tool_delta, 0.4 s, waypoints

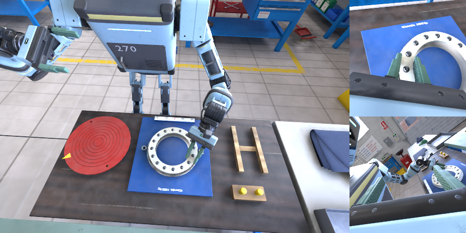R -318 279 433, 99 7 -11, -13 39 -91, 110. L 80 618 228, -41 66 -63, -84 1 55, 28. Base. Camera 670, 1 82 57, 100 -2 0

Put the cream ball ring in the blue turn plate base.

R500500500500500500500 L490503509499500499473 B500500500
